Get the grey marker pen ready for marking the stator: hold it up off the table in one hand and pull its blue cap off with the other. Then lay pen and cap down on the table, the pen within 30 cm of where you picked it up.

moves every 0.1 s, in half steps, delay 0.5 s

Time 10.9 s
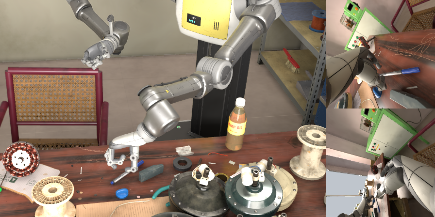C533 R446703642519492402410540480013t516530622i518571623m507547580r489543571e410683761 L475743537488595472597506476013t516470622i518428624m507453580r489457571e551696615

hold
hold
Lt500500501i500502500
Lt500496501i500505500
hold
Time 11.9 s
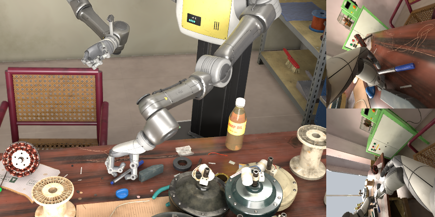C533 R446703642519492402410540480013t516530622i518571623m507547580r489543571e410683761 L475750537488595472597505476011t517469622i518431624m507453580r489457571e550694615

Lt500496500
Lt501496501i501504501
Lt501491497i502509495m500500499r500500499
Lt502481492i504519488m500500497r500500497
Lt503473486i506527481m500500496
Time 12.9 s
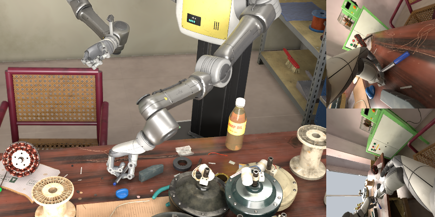C533 R446703642519492402410540480013t516530622i518571623m507547580r489543571e410683761 L474750537487595472597506476000t518460621i520440622m507453578r489457569e550694615

R490498483505490504500 L506498505t503474487i506526483m500500497r500499497
R477496465509482506500 L505488504t503474487m500500497r500499497
R467496452513474511500 L504470505t503474487i506526482m500500497
R463496445515470514500 L504452505t502478490i505522486m500499497r500499498
R463496443515470517500 L500442507500492503500t501484493i503517490r500499498
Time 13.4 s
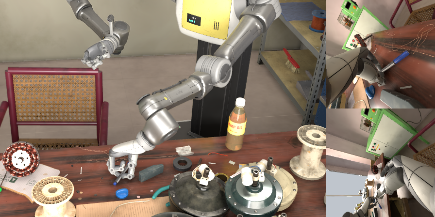C533 R446703642519492402410540480013t516530622i518571623m507547580r489543571e410683761 L474750537487595472597506476000t518459621i519440622m507453573r489457565e550694615

R465498441516470518500 L494436509500484507500t501486494i503515491m500499498
R469500441515472521500 L493450510501476512500t500488495i502513492m500499499r500498499
R474500440516474523500 L494464509499470516500t501485493i502516490
R478504439518474524500e497460435 L494478509499468516500t501482492i503518488
R481504437516476525500e500452426 L493484510499466516500t502478490i505521486
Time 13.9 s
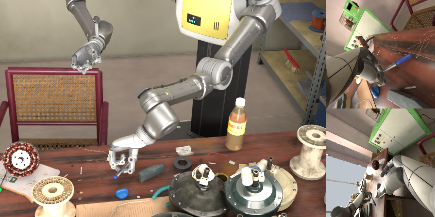C533 R439703630539504408413535465013t516530622i518571623m507547580r489543571e409674761 L474743537488595472597506477000t518460621i519440623m507453569r489455561e551697615

R486504436516478528500e506452419 L491488509499466516500t502476488i505523484
R491506437516480528500e509452414 L490490510499466516500t503473487i506525482e500534527
R497508438517482530500 L488492511499466516500t503473486i506525482e508532521
R500508438518484531500 L490494510499468516500t503472486i506526481e506528522
R507510438518486531500 L489496513500468517500t503472486e500526524
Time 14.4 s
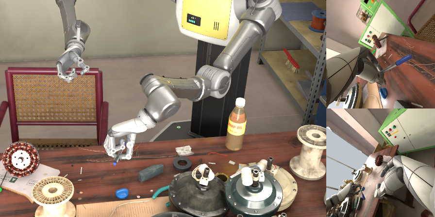C533 R432706614558526423419524447013t516530622i518571623m507547580r489543571e408666750 L472732539484593468598518502000t518460621i520441623m507451567r489453560e552709622

R510510439518488531500 L488498514499468516500t503472486e499522526
R514510438518490531500 L488498511499468516500t503472486e495518524
R520510439519492533500 L488498511499468516500t503472486e492514523
R524510438519494533500 L488496511499466516500t503472486e489510523
R527510438519496533500 L490494510499466516500t503473485e488506521
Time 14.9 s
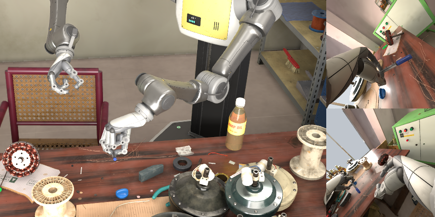C533 R430710597560553440425512435013t516530622i518571623m507547580r489543571e411653728 L468730541481591462589532532000t518460622i519441623m507451567r489453560e552719630

R530512439521498532500e592468391 L489492513499468516500t503473485e486502518
R532512439521498532500e593486400 L488490511499468516500t503473485e487498512
R529510452517500527500e578500421 L491488509498474514500t503473486e491494501
R525508467514500519500e558512443 L495488506497480510500t503473486e498492494
R517504483508502511500e531516468 L498492504499488506500t503473486e502492489
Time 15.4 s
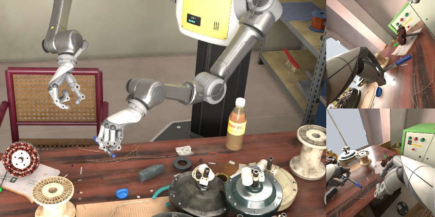C533 R434714580546577456429502429013t516530622i518571623m507547580r489543571e425638701 L464730544481588456569544558000t518459622i519440623m507451567r489453560e551724637

R508502494e513516483 L500496503500494503500t502475487i505525483e503494488
R503500500500500503500e502514493 Lt502476488i505524484e503494490
Lt502481491i504519488m500499499
R504500502500500500500 Lt501487494i503514492r499500499
Lt500488495i502513493
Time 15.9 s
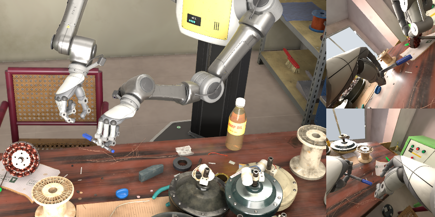C533 R440718567526592471431497428013t516530622i518571623m507547580r489543571e447633679 L461727546482585451547552572000t518459622i519441623m507451567r489453560e549725639

Lt501488495r499500500
Lt501488495m500501501r500500501
Lt501487495
R504498505 L501498502t501487495
Lt501487495
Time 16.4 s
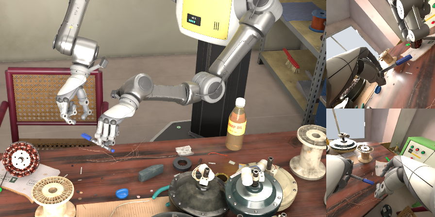C533 R440718567526592471431496428013t516530622i518571623m507547580r489543571e447633678 L461727546482585450546552572000t518460622i519441623m507451566r489453559e550724638

L501496502t501487495
Lt501487495
Lt501487495
R508506494 Lt501487495
R517522483498498497500 Lt501487495
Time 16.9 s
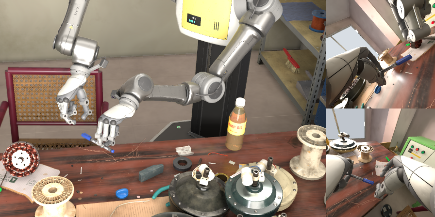C533 R440718567526592471431497428013t516530622i518571623m507547580r489543571e447633678 L461727546482585450546552572000t518460622i519441623m507451567r489453560e550724638

R526536474495498496500e500566480 Lt501487495
R524540472495500496500e501572482 Lt501487495
R524534478495500496500e503566483 Lt501487495
R518524487e503550488 Lt501487495
R511512495497498500500e501534494 Lt501487495
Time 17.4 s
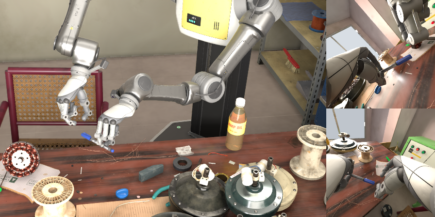C533 R441720566526592471431497428013t516530622i518571623m507547580r489543571e447633678 L461727546482585450546552572000t518460622i519441624m507451567r489453560e549724638

R504504499e500522497 Lt501487495
Lt501487495
L501498502t501487495
Lt501487495
Rt501503500i500497500 Lt501487495
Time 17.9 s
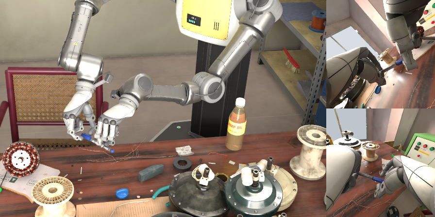C533 R446729559529590468431496427013t516530622i518571623m507547580r489543571e448647674 L461727546482585450546552572000t518460622i519441624m507451567r489453560e549724638

Rt501505500i500495500 Lt501487495
Lt501487495
Rt501505500i501495500 Lt501487495
Rt501505500i501495500 Lt501487495
Rt501505500i501495500 Lt501487495
Rt501505500i500495500 Lt501487495
Rt501506498i501494497m500500499 Lt501487495
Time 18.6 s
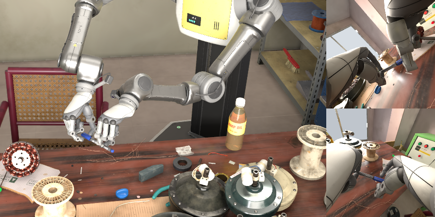C533 R446729559530590468432496427009t517533622i518569624m507547580r489543571e448648673 L461727546482585450546552572000t518460622i519441624m507451567r489453560e549724638

Rt502516492i503484490m500500497r500500497 Lt501487495
Rt503526486i505475482m500500496 Lt501487495
Rt503528485i505474482r500500497 Lt501487494
Rt503527487m500500497r500500497 Lt501487494
Rt503527488m500500497r500500497 Lt501487494
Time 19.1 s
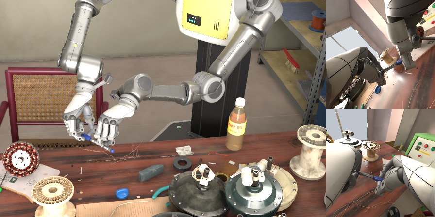C533 R446729559530590468432496427001t518538623i519564625m507547580r489543571e448648673 L461727546482585450546552572000t518460622i519441624m507451567r489453560e549724638

Rt503527488m500500497r500500497 Lt501487495
Rt503527488m500500497r500501497 Lt501487495
Rt503527487m500500497r500501497 L503498500t501487495
R499498506t503527487m500500497r500501497 Lt501487495e503496488
R498498507t503527487m500500497r500501497 L504498499t501487495
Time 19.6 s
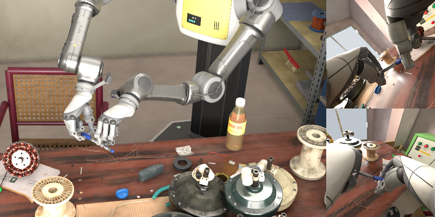C533 R446729559530590468432496427000t518540621i520562622m507547576r489543568e448648673 L461727546482585450546552572000t518460622i519441624m507451567r489453560e549724638

R497498510t503527487m500501497 Lt501486494i503514492e510494483
R492496513t503527487r500501499 L506496498t501483492i503517490
R488498514t503527487r500502499 L509496496t502480491i504520488e511494482
R483500517t503527487m500501499 L512498493t502477489i504522486e514494478
R478500521t503527486 L515500489t503474487i504524484e515494479
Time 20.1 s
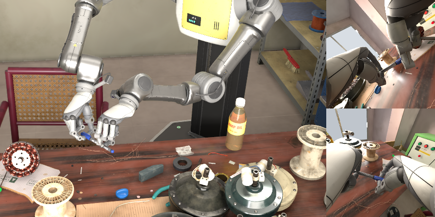C533 R446729559530590468432496427000t518541621i520562622m507547571r489545563e448648674 L461727546482585450546552572000t518460622i519441624m507451567r489453560e550724638

R476498522t503526487 L515498489t503472485i506526480e515494479
R484498519t503526487 L508496497t502476488i505523484e510494483
R489498515t503526487 Lt502482492i504518489m500499499r500500499e508494487
Rt503526487 L503496500t501487495i503513493
Rt503526488 Lt501487495
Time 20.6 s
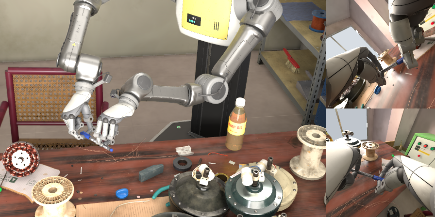C533 R444730561529590468432496427000t518541621i520562622m507548568r489547560e447647675 L461727546482585450546552572000t518460622i520441623m507451567r489453560e553724634

Rt503526488 Lt501487495i501512493
Rt503526488 Lt501488495m500501501r500500501
R500504500500502500500t503526487 L508504497506500498500
R495516494501506504500t503526487 L516518488514500492500e507480475
R492530486499510508500t503526487 L528528477522500489500e520468456
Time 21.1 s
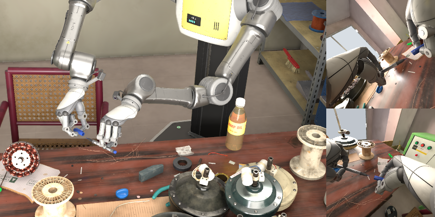C533 R439730565530590468432496427000t518541621i520562622m507549567r489547560e443646678 L463727544482585450546552572000t518460622i521441624m507451567r489453559e556723631

R489536478498512511500t503526488e532546469 L536534469528502487500t502485494i502514492e523458446
R489540481498512511500t503526488e532556472 L538540467529502486500t502482492i502516490e517452448
R492544489500512510500t503526488e531554475 L533544471530500483500t503479490i504519487e502450462
R498540494499508508500t503526487e526550478 L525544480527500486500t503477488i505521485
R500534500499506506500t503526487e519544486 L513542491522502489500t504474487i505524483
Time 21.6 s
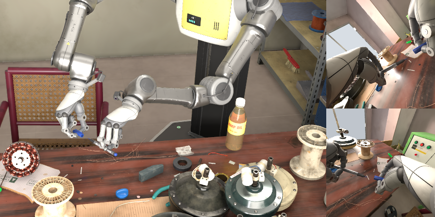C533 R438732564528590467430496428000t518541621i520562622m507549567r489547560e444648677 L465729543484588455548547574000t518460622i520441624m507451567r489453560e557722629

R500524503t503526487e511538492 L506536498514500492500t504472485i506526481
R504522505500502503500t503526488e505538496 L503526500t504472485
R502516503t503526488e500538503 L501518502t504473486i506524483
R504512505t503526488 L502512503t503479490i504519487m500499499r500500499
R502506506t503526487 L502506503t502484493i503515491
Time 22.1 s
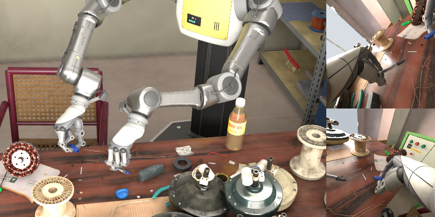C533 R435744559517592464425489435000t518541621i520562622m507549567r489547560e452658670 L474742536497598479552520583000t518460622i519441623m507451567r489453560e560711618

Rt503526487 Lt502487495i503512493
Rt503526487 Lt502487495i502512493
Rt503526488 Lt502487495m500501501r500500501
Rt503526488
Rt503526488
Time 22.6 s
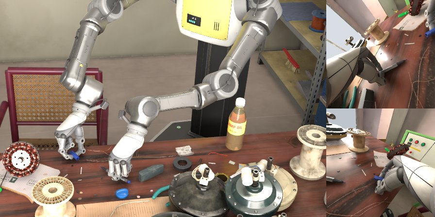C533 R435750559515592464424488437000t518541621i520562622m507549567r489547560e453664669 L474749535500599485553512584000t518460622i519441623m507451567r489453560e558710618

Rt503526487
R505496506t503526487
Rt503526487
Rt503526488
Rt503526488
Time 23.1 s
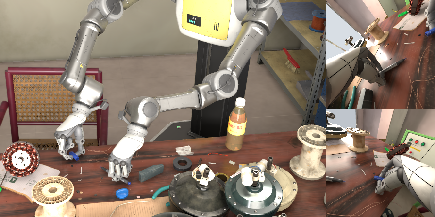C533 R435750559515592464424488437000t518541621i520562622m507549567r489547560e453664669 L474750535500599485553512584000t518460622i519441623m507451567r489453560e558710618

Rt503526488
Rt502520491i504480488 Lt501490496i502510495
Rt501507498i501492497 Lt501497499i501503499
Rt500499500i501500500 Lt500501500i500499500
Ri501500500
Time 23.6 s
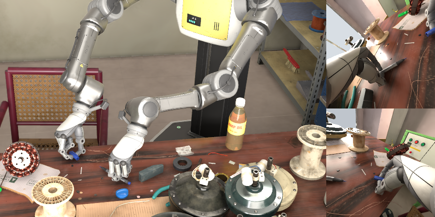C533 R435750559515592464424488437000t518541621i520562622m507549567r489547560e453663669 L474750535500599485553512584000t518460622i519441623m507452567r489453560e558710618

Rt500500499i500500499 Lt500501500
Rt500500499i500500499 Lt500501500i500499500
Rt500498499i500502499 Lt500503500i500497500
Rt499494500i499507500m500499504r500498503 Lt499507499i499491499m500501504r500502503
Rt498492501i498508501m500498507r500497507 Lt499506500i499492500m500501506r500501505
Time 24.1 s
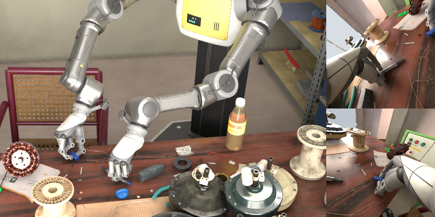C533 R435750559515592464424488437002t518538621i520563623m507549567r489547560e453663669 L474750535500599485553512584000t518461622i519440624m507452567r489453560e558710618

Rt499494501i498505501m500498508r500497507 Lt500503500m500500507r500501506
R504496505m500499508r500498507 Lm500500507r500501506
R504492505t500498501r500499505 L501490502m500500506r501501505
R504484505m500501504 L502482503m500501505r501502504
R504468509e486492505 L505468506r500501503
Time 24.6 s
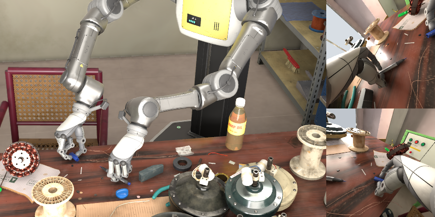C533 R435750559515592464424488437010t517533621i519570623m507548571r489545563e453663669 L474750535500599485553512584009t517467622i519432623m507453571r489454563e558710618

R507456512 L507456510500500503500r500501502
R509440523500502503500m500500501e487446512 L513440518494502512500
R515430534500504507500e488430511 L524432527487504519500
R521424539500504510500e491420519 L534428532484504522500
R522428544500502510500 L533432535485504523500
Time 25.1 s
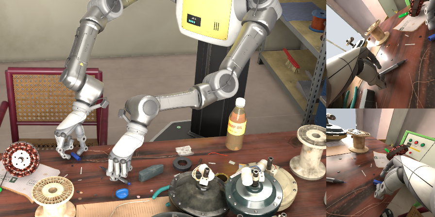C533 R435748559515592464424488437013t516530622i518572623m507547579r489543571e453662669 L475747535500599485553512584010t517468622i518430624m507453579r489456570e558710618

R517438540500502507500e493442520 L528442532485502521500
R511452532501504504500e485466523 L523452525489502515500
R507472520501502504500e488488514 L512472513494502509500
R503490508e498500501 L502490506
hold
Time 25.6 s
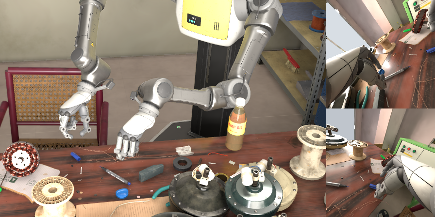C533 R438731566509592462423483439014t516530622i518572623m507547580r489543571e450643673 L479730541486596476552528581010t517468622i518430624m507453580r489457571e569718617

hold
hold
hold
hold
L500498503
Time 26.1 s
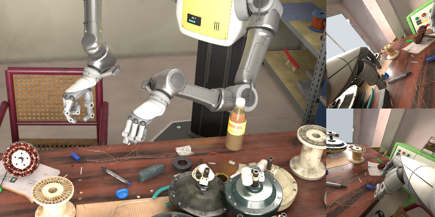C533 R439722571505592462423479440014t516530622i518572623m507547580r489543571e448632678 L483722545476592470550539578010t517468622i518430624m507453580r489457571e577724619

hold
hold
R501498502
hold
hold
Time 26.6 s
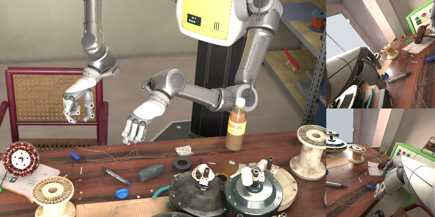C533 R439722571505592462423480440014t516530622i518572623m507547580r489543571e448632678 L483722545476592470550539578010t517468622i518430624m507453580r489457571e577724619

hold
hold
hold
hold
hold
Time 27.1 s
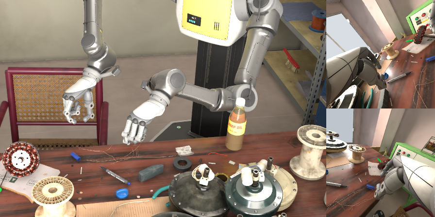C533 R439722571505592462423480440014t516530622i518572623m507547580r489543571e448632678 L483722545476592470550539578010t517468622i518430624m507453580r489457571e577724619

done
